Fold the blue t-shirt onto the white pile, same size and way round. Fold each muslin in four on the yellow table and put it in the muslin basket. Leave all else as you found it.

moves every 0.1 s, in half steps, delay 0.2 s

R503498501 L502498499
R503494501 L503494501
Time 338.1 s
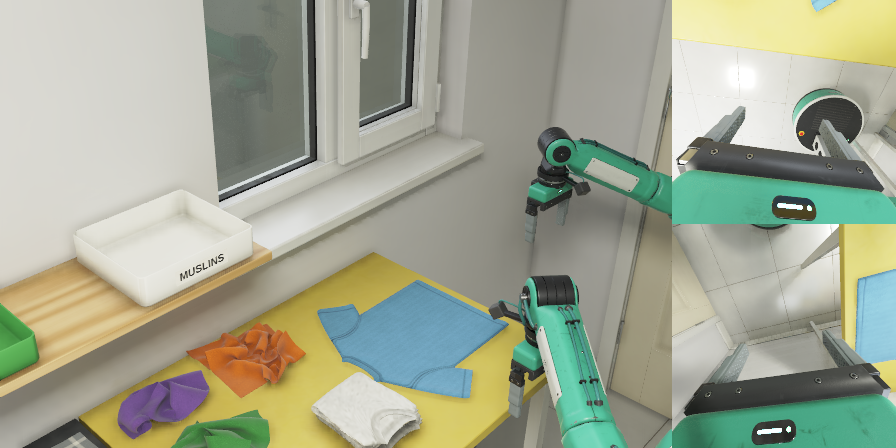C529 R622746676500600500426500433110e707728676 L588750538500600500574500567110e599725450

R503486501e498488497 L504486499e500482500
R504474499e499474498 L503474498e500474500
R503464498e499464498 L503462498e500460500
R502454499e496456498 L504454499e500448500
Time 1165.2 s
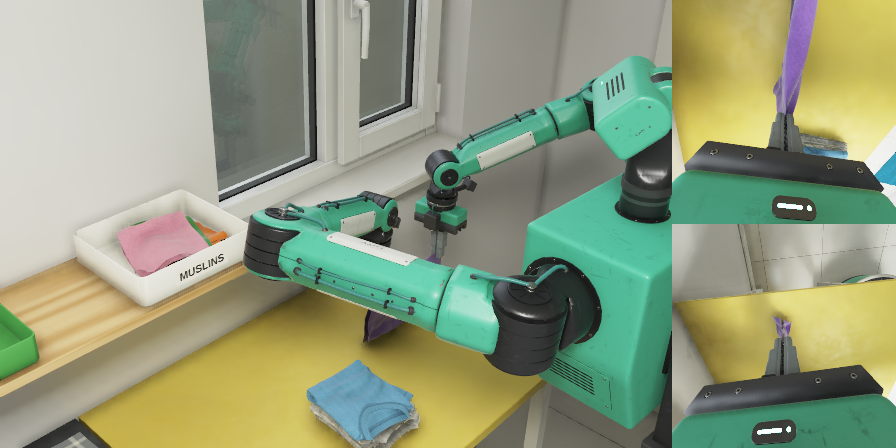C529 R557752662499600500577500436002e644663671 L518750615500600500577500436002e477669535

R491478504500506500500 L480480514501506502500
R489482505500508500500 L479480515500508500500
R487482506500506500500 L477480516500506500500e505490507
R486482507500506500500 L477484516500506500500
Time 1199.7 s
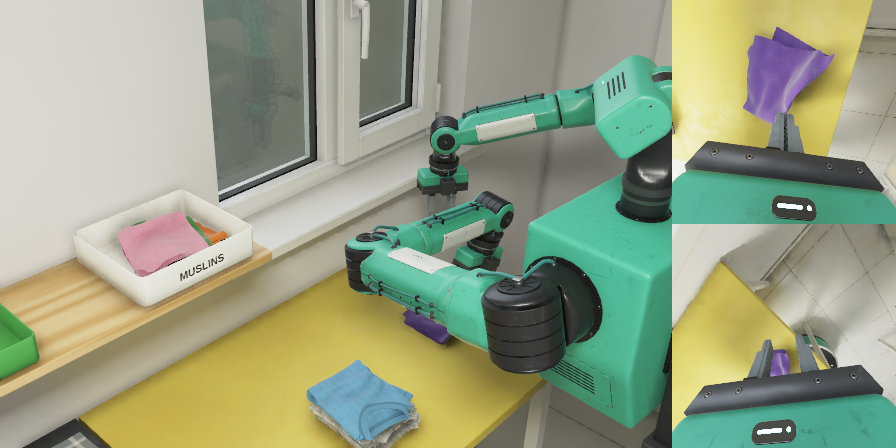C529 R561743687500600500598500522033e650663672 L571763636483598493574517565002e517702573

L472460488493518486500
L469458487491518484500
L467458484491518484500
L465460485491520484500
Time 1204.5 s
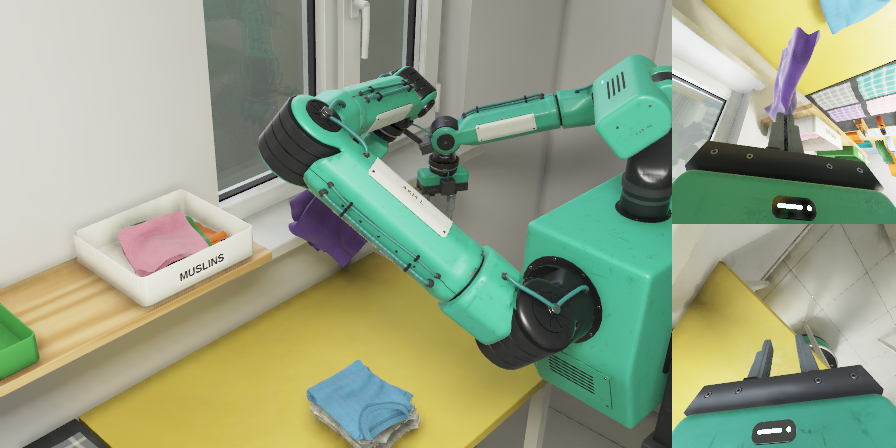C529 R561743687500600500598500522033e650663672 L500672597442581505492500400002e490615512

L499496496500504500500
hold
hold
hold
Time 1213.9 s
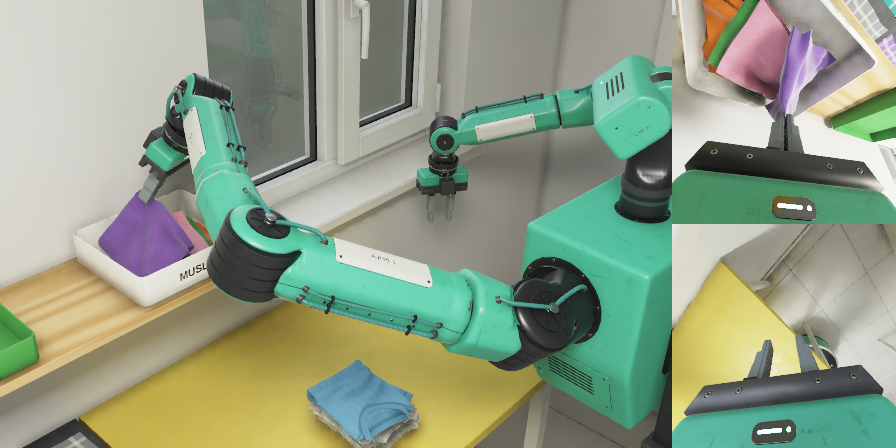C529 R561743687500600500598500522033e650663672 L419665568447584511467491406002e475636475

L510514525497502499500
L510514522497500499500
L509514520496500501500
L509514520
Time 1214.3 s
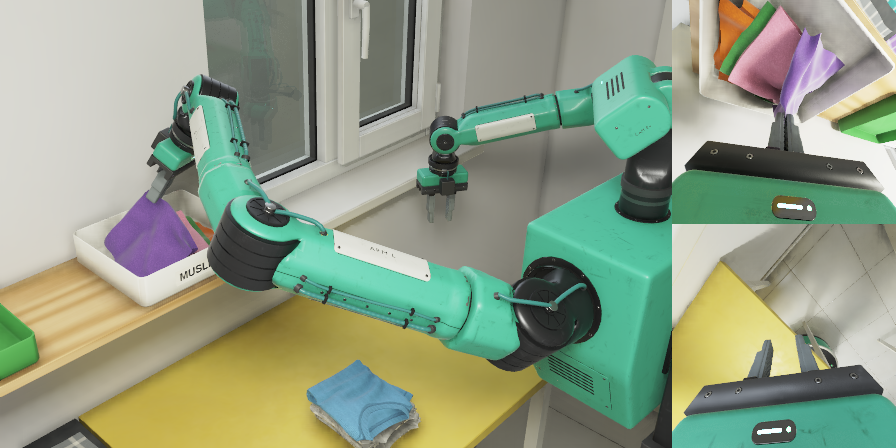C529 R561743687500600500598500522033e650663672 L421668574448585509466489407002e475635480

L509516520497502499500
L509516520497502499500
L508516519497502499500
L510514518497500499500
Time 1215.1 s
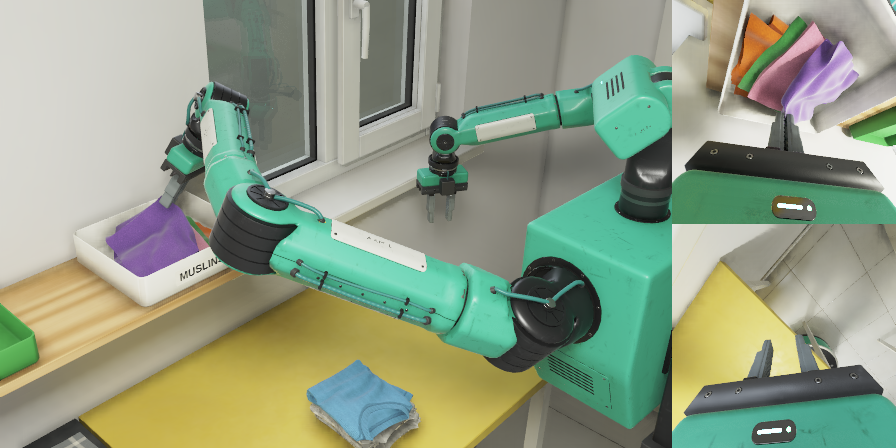C529 R561743687500600500598500522033e650663672 L424676584448585505465485408002e474636490

L507510514497500499500
L508508512
L508510512498502501500
L506510513498502501500
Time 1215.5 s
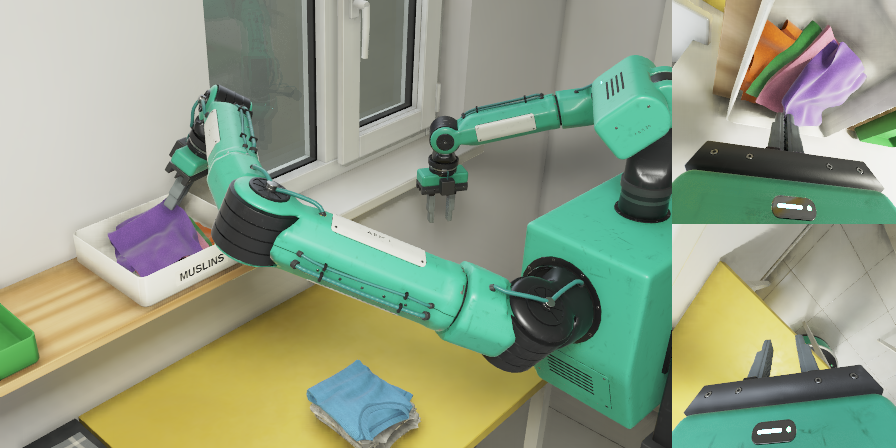C529 R561743687500600500598500522033e650663672 L425679587449586504464483408002e474635494

L505508511
L506506508497500499500
L505502504
hold
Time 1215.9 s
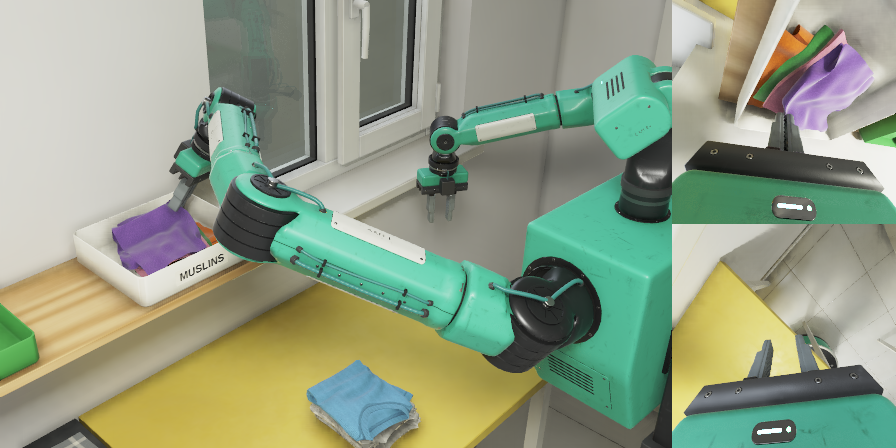C529 R561743687500600500598500522033e650663672 L426681590449586503464482409002e474636497

hold
hold
hold
L503502501
L504506502
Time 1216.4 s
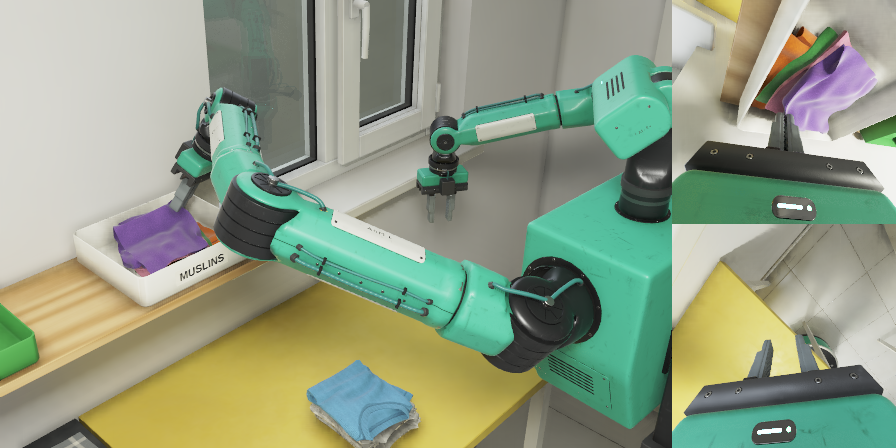C529 R561743687500600500598500522033e650663672 L426682591449586502464481409002e474636498

L504508502
L504510502
L504508502
L504506502
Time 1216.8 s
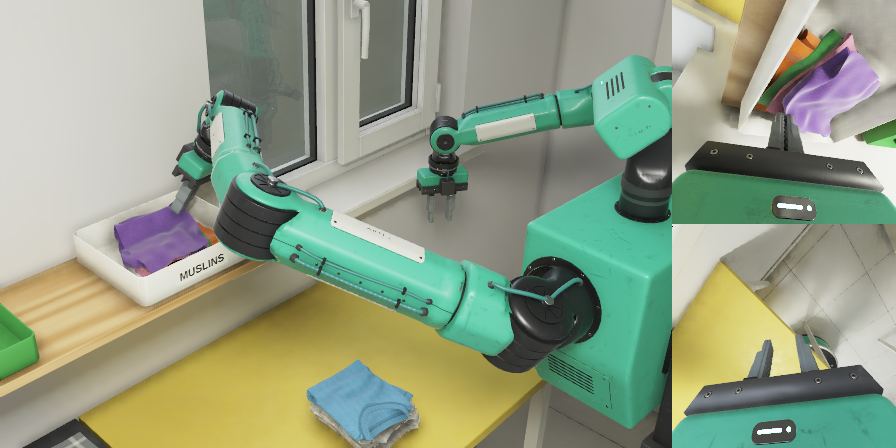C529 R561743687500600500598500522033e650663672 L426684592449586502464481409002e474636499

hold
L502500499
hold
hold
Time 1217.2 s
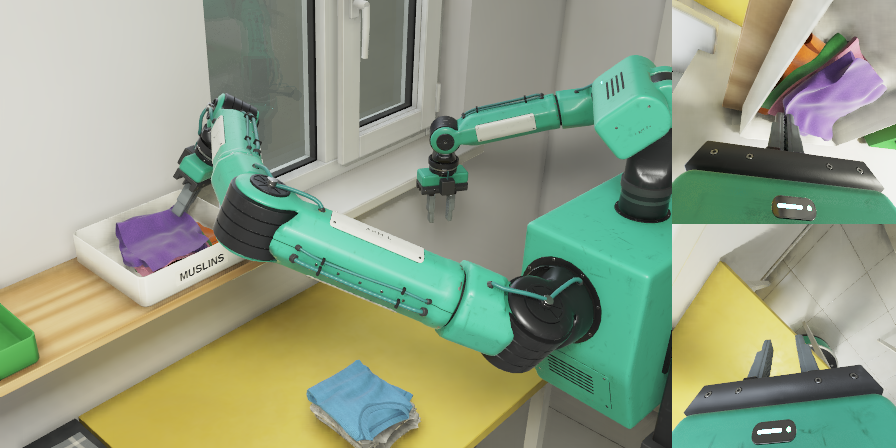C529 R561743687500600500598500522033e650663672 L427685592449586502464481409002e474637499

hold
L503498498500500500518
hold
hold
hold
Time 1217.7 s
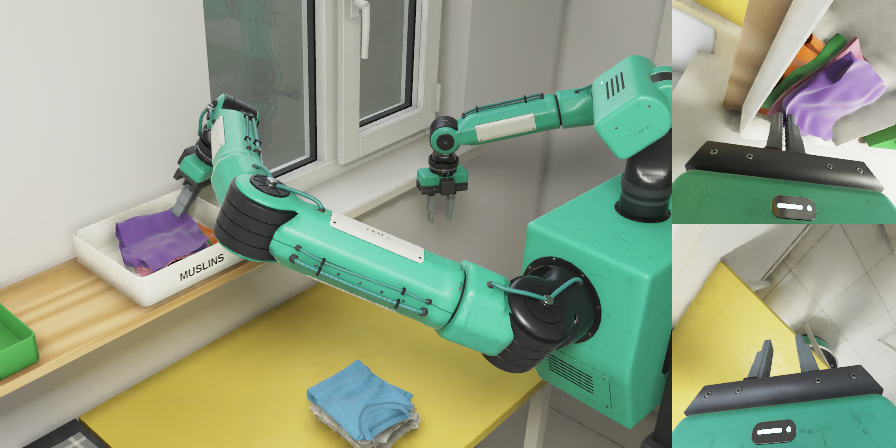C529 R561743687500600500598500522033e650663672 L427685592449586502464481409015e474637499

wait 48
L502496499
L506486498
L513476498
L518470498
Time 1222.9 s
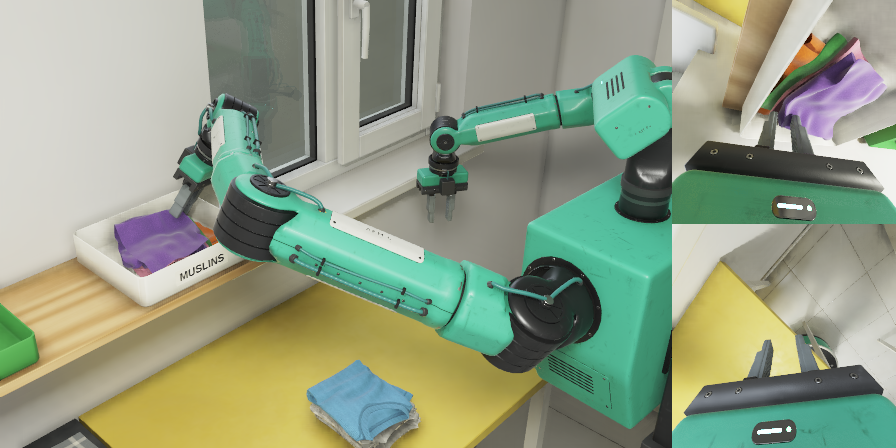C529 R561743687500600500598500522033e650663672 L427685592449586502464481409020e474637499

L520466498
L522460500
L523458501e512478506
L524456500
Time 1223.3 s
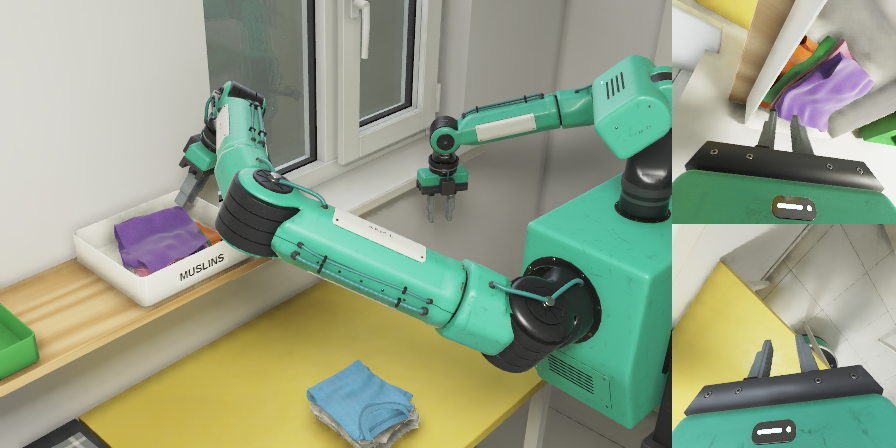C529 R561743687500600500598500522033e650663672 L430678592449586502464481409020e475635499

L526452499
L525458490502496499500
L522464483504490495500
L524468471504484492500
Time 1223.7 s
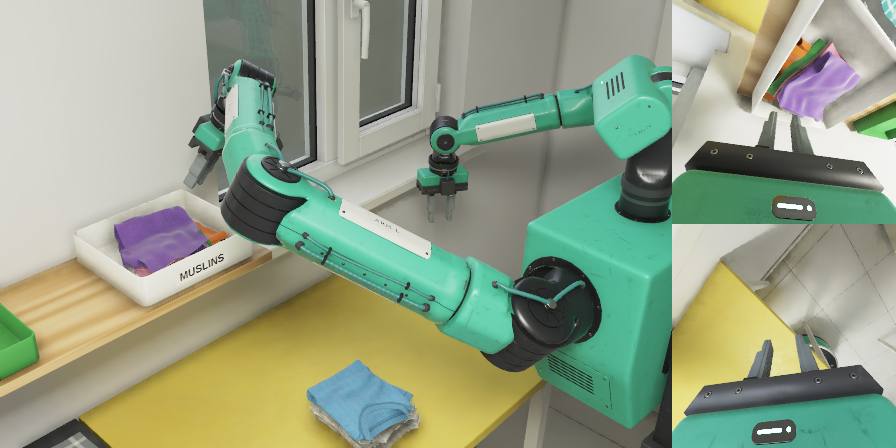C529 R561743687500600500598500522033e650663672 L435669592449586502464481409020e477630499

L526468463505480489500
L529470454505478489500e505488479
L531474447505478489500e504490471
L533478446506478488500e502496467
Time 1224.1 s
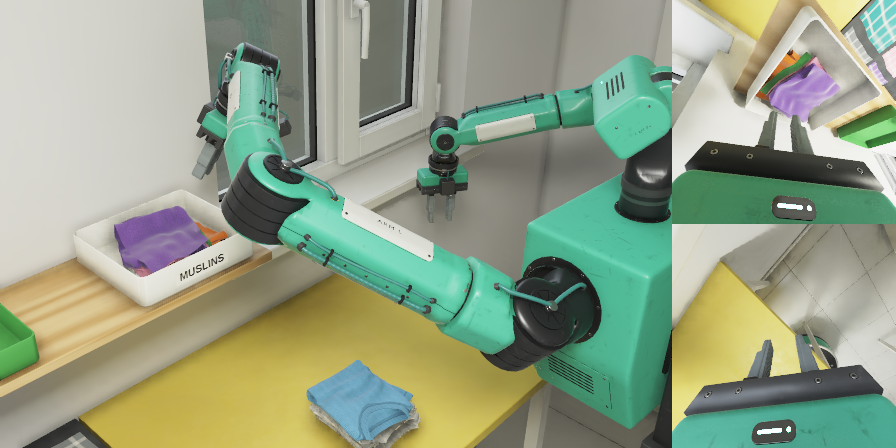C529 R561743687500600500598500522033e650663672 L440662586454589499475486404020e478628495

L535484445505476487500e501500466
L533490446504476488500e500502468
L531494450505476489500e500504468
L530496452506474491500e500506471
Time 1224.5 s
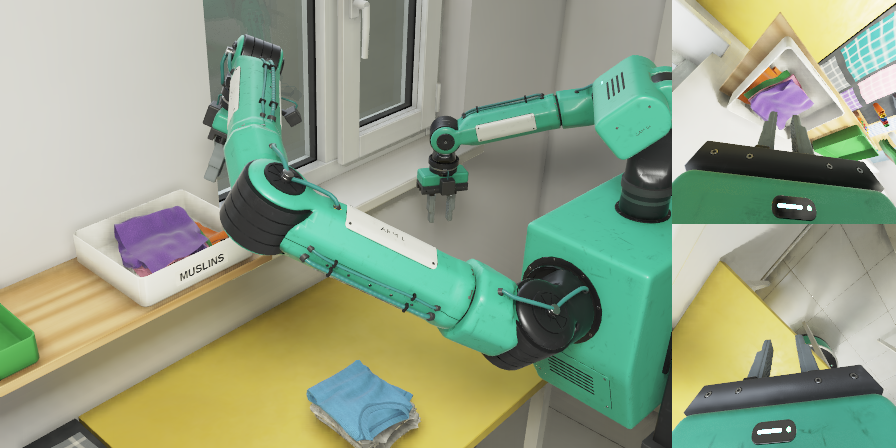C529 R561743687500600500598500522033e650663672 L447658574463593496491492401020e479626486

L532498454506472491500e500506471
L530498455506474491500e501506473
L528500459504476492500e500506476
L526500460504476492500
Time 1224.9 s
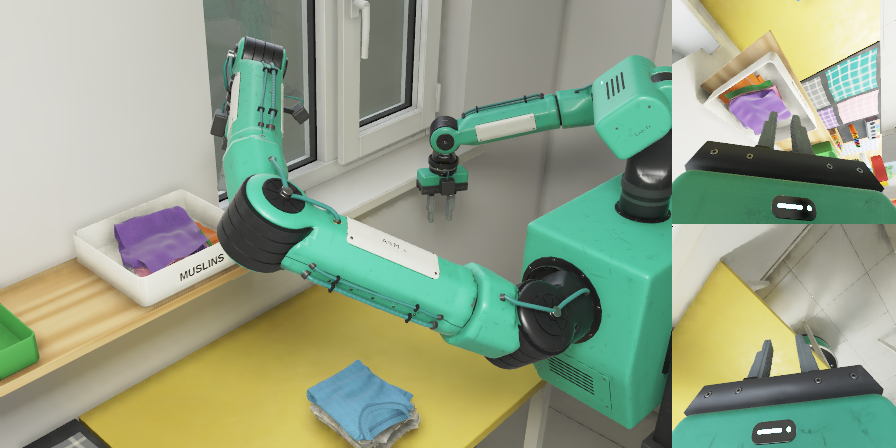C529 R561743687500600500598500522033e650663672 L454658564470595494510497401020e479627478

L526500460504476492500
L526500463504478492500
L525500466503480493500
L523500470504480495500
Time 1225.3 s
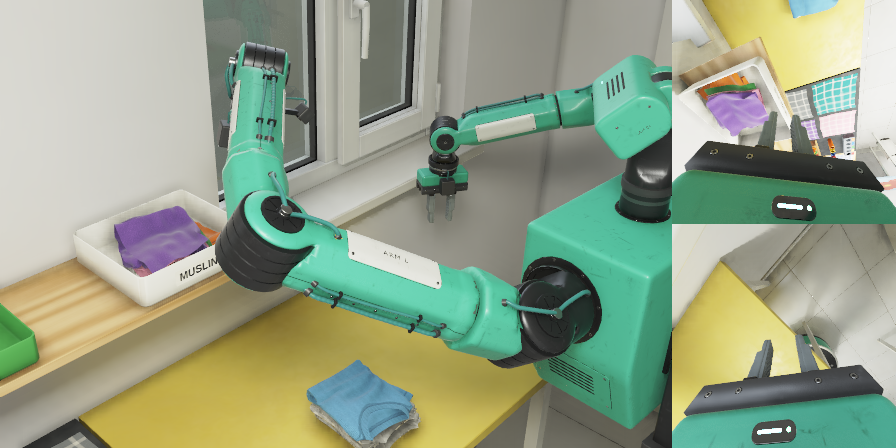C529 R561743687500600500598500522033e650663672 L459658555477597492528499404020e479629470

L520500472504482495500
L518502473503484493500e503504483
L516502477502486496500
L511500488
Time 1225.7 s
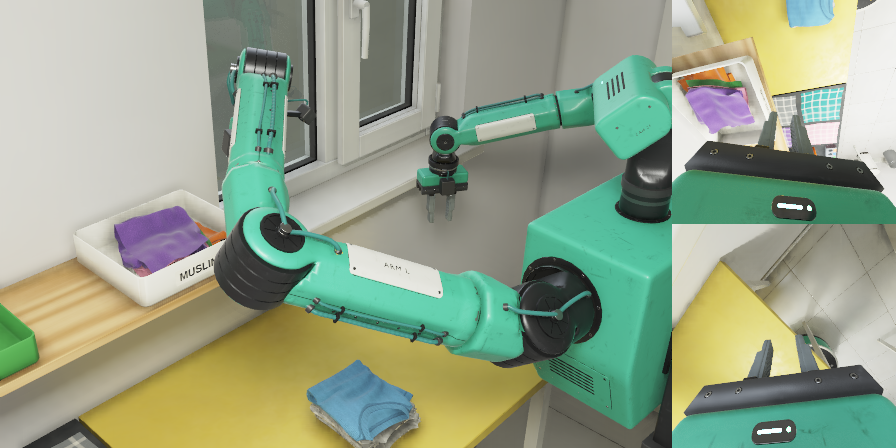C529 R561743687500600500598500522033e650663672 L463659549483598492541500409020e479632465

L507498495
hold
hold
L496498501502494499480
L489498505504488499500
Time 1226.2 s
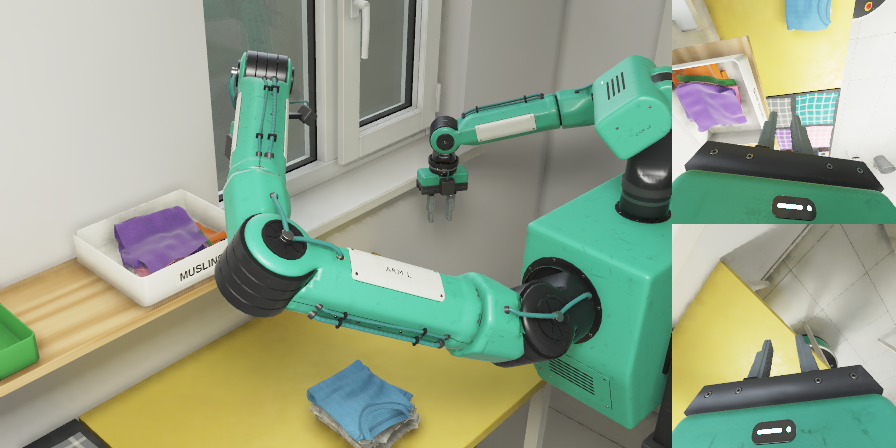C529 R561743687500600500598500522033e650663672 L465659546484598492546500411020e480632462

L486498507508484502500
L483500507508482502500
L481498508508480502500
L480498509508478502500
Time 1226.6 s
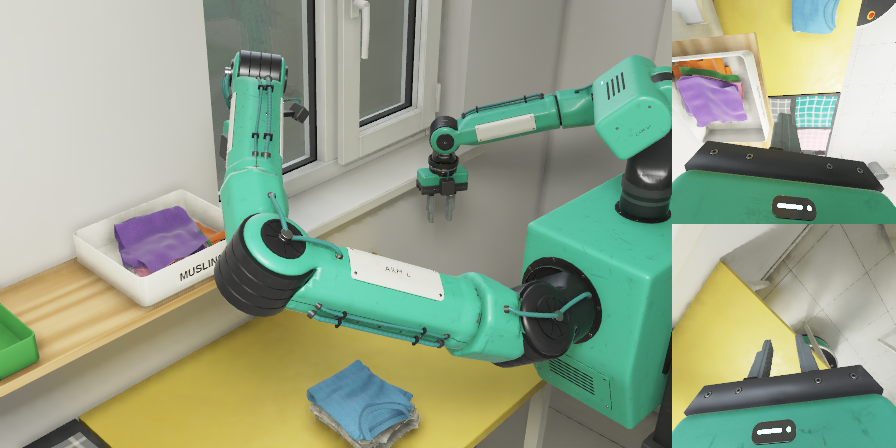C529 R561743687500600500598500522033e650663672 L462659548485599494553503415000e480633462

L478498510509476503500
L475498510511474502500
L474498511511472502500e500496507
L472500512512470504500e500494507
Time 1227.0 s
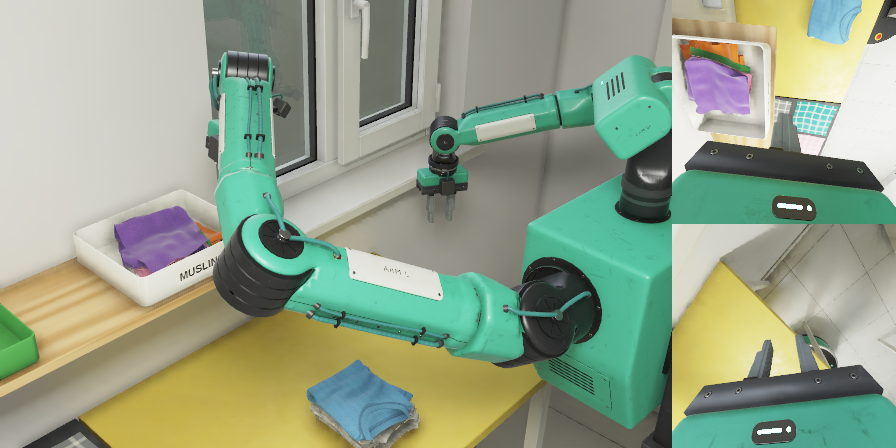C529 R561743687500600500598500522033e650663672 L457659550485599498566509425000e479633463

L472498512514470503500e498498508
L470500513514468503500
L469500514514468503500
L467500513514466503500
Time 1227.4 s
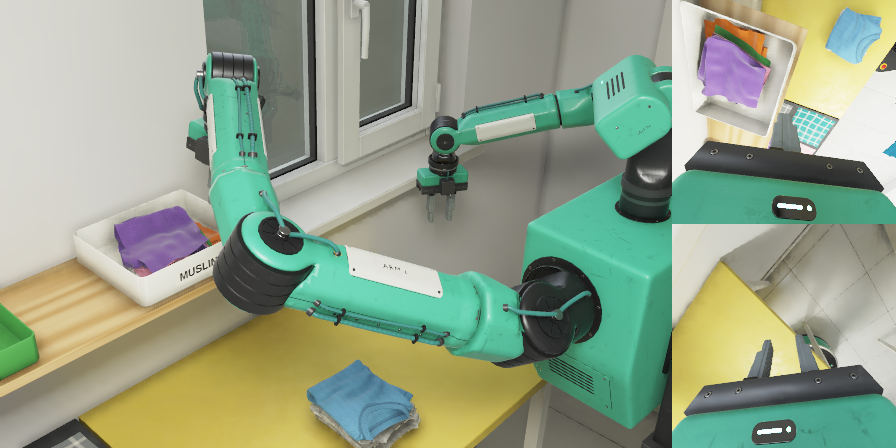C529 R561743687500600500598500522033e650663672 L450659553483599504581516443000e479633464

L467500513514466503500
L467498513514466503500
L467498513516466501500e498498511
L467502513518466498500e498498511
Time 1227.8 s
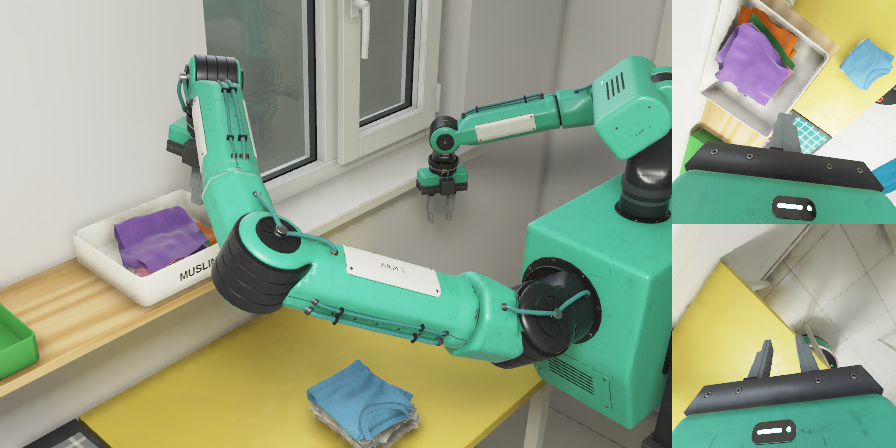C529 R561743687500600500598500522033e650663672 L442660556481598509592521468000e478634465

L467504513518466495500
L466506511518468495500
L466506511517468496500
L467508508517468496500
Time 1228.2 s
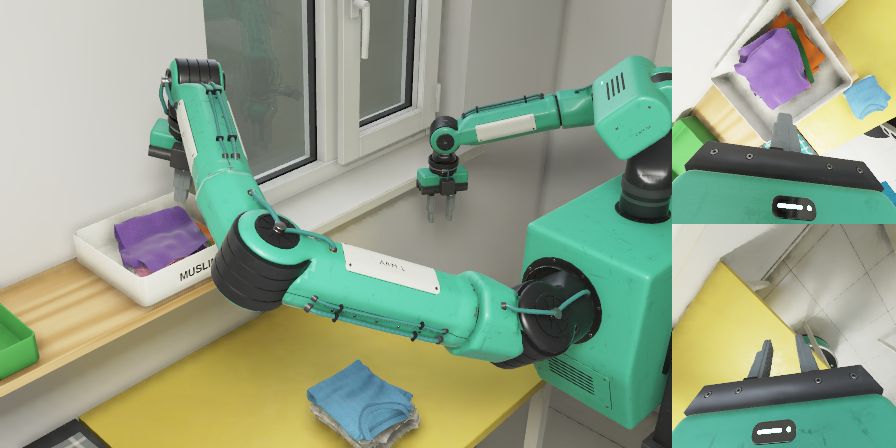C529 R561743687500600500598500522033e650663672 L435660559480597516598521496000e478634467

L470510509517470496500
L470510509517470496500
L472512509515470494500
L474514511515472494500e497502509
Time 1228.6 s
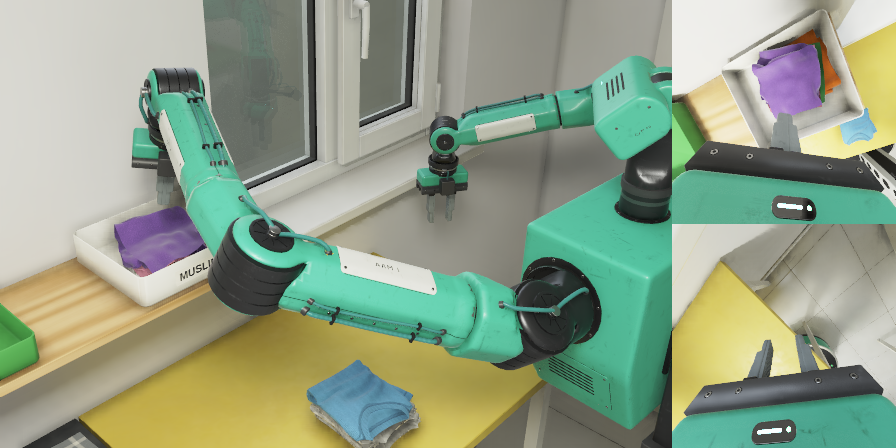C529 R561743687500600500598500522033e650663672 L427663562479595523596516522000e476636468

L475512513515474497500
L476512511513474498500
L479514512512476497500
L481516511512480497500
